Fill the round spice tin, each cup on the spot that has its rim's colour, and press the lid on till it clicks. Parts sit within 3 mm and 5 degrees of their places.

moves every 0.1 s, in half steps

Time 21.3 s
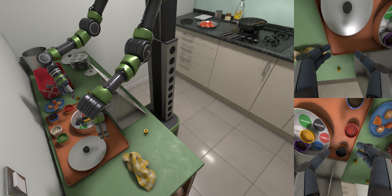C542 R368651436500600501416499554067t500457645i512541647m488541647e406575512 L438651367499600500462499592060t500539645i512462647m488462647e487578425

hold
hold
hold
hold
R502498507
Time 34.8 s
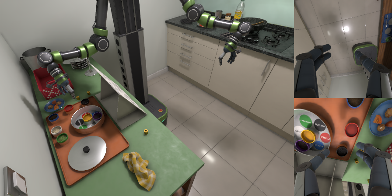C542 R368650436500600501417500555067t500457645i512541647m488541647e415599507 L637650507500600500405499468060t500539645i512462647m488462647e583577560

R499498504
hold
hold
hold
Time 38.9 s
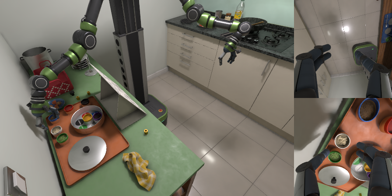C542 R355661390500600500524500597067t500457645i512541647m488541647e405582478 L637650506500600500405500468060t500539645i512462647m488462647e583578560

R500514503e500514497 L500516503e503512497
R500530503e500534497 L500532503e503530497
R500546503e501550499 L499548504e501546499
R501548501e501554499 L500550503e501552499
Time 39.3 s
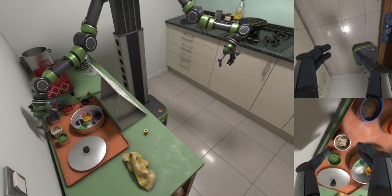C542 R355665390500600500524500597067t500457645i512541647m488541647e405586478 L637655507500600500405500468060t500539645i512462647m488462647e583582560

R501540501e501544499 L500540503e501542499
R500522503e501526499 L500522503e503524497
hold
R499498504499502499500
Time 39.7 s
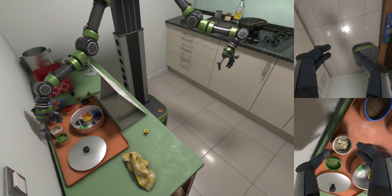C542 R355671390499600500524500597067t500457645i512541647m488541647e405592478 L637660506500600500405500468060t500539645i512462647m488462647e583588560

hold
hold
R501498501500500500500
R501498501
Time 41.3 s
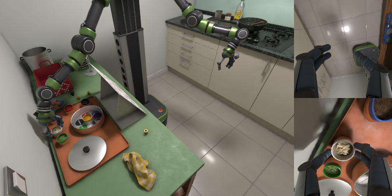C542 R355678390500600500523500597054t500463645i512534647m488534647e402587474 L637660507500600500405500468060t500539645i512462647m488462647e583588560

R500444503t500516497i500491498m500491498
R502410504t500517496i500489498m500489498
R507398504500494500500t500517496i500487497m500487497
R519414506500480500500i500486497
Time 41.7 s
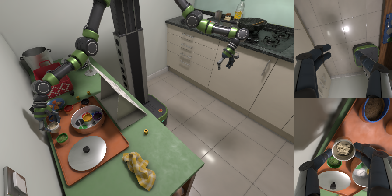C542 R355666390500600500523500597050t500467645i512534647m488534647e405593479 L637660506500600500405500468060t500539645i512462647m488462647e583588560

R530444509500466500500
R536472509500458500500
R537488510500454500500
R539496509500452500500
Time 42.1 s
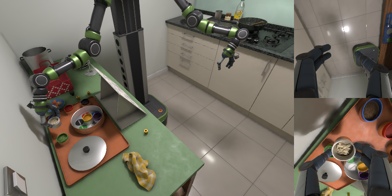C542 R360659391499600500501500600050t500467645i512534647m488533647e407595481 L637660507500600500405500468060t500539645i512462647m488462647e583588560

R540500510500452500500
R539498509500452500500
R540500510500452500500
R540500510499452499500
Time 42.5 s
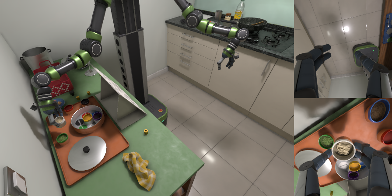C542 R367659392499600500473500596050t500467645i512534647m488533647e408597482 L637660507500600500405500468060t500539645i512462647m488462647e583588560

R540500510500452497500
R540498510501454499500
R540498510501454499500
R540500510500454500500
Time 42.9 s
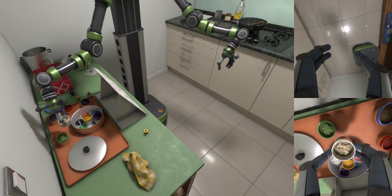C542 R373659393499600500450500587050t500467645i512534647m488533647e409597482 L637660507500600500405500468060t500539645i512462647m488462647e583588560

R539500511499452499500
R537500510500452500500
R539500509500452500500
R539498509500454500500
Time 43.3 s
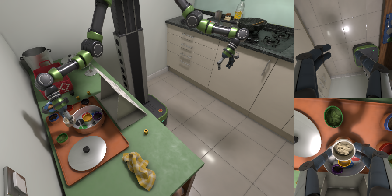C542 R380660395499600500425500567050t500467645i512534647m488533647e410597481 L637660507500600500405500468060t500539645i512462647m488462647e583588560

R540500510501454499500
R540498510501452499500
R540500510501452499500
R540498510500452500500
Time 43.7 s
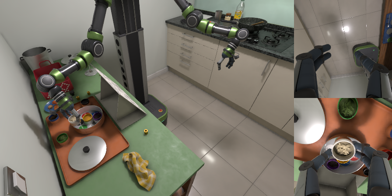C542 R386660396500600500411500546050t500467645i512534647m488533647e412596480 L637660507500600500405500468060t500539645i512462647m488462647e583588560

R540500510500454500500
R537500510500454500500
R537500510499454499500
R539498509500452500500
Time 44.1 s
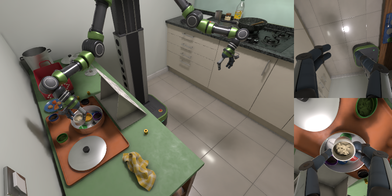C542 R394661397499600500401500517050t500466645i512534647m488533647e413595478 L637660507500600500405500468060t500539645i512462647m488462647e583588560

R540500510501452499500
R540498510501452499500
R539500511501454499500
R537498510500454500500
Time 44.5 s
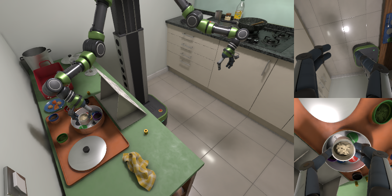C542 R401661398500600500401500488050t500467645i512534647m488533647e416595476 L637660507500600500405500468060t500539645i512462647m488462647e583588560

R533498509500460500500
R526498508500470500500
R517500505500480500500
R509504505
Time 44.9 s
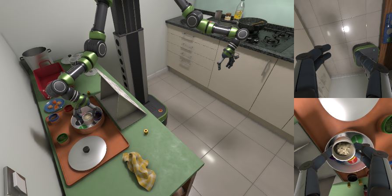C542 R406661399500600500405500469050t500467645i512534647m488533647e418594474 L637660507500600500405500468060t500539645i512462647m488462647e583588560

R503504503
hold
R500500503
hold
hold
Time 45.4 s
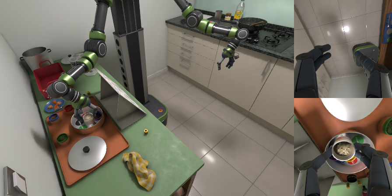C542 R406662399500600500406500467050t500467645i512534647m488533647e418594474 L637660507500600500405500468060t500539645i512462647m488462647e583588560

R500500503
R500504503
hold
R500504503
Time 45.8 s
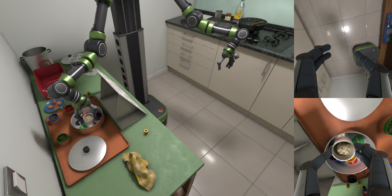C542 R406663399500600500406500467050t500467645i512534647m488533647e418594474 L637660507500600500405500468060t500539645i512462647m488462647e583588560

hold
hold
hold
R499502504500492500500
R497510503500486500500
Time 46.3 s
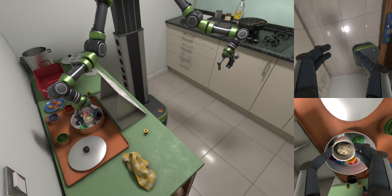C542 R406664399500600500406500467050t500467645i512534647m488533647e418594474 L637660507500600500405500468060t500539645i512462647m488462647e583588560

R497526503500486500500
R500542503
R500552503
R500550503
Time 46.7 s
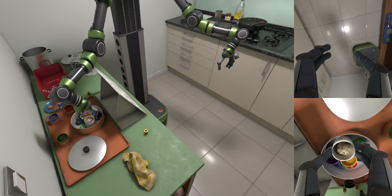C542 R406670399500600500408500461050t500467645i512534647m488533647e417591471 L637660507500600500405500468060t500539645i512462647m488462647e583588560

R500540503
R500526503499500499500t500512498i500490498m500490498
R500514503t500504500i500496500m500497500
R502508504t500499500i500501500m500501500
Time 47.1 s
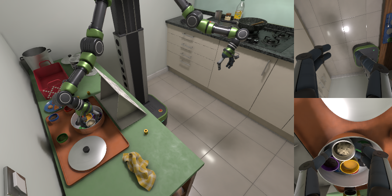C542 R406676399501600500408500460051t500466645i512534647m488534647e416589468 L637660507500600500405500468060t500539645i512462647m488462647e583588560

R500502503t500498500i500502500m500502500
Rt500497500i500503500m500503500
Ri500503500m500503500
hold
Rt500498500i500501500
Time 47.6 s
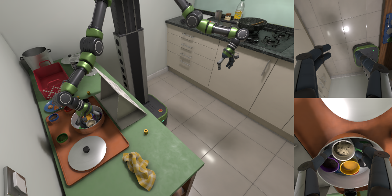C542 R406677399501600500408500461059t500462645i512538647m488538647e416588468 L637660507500600500405500468060t500539645i512462647m488462647e583588560

hold
R500490503
R499474501500504500500
R493460499500514500500
R484452493500526500500
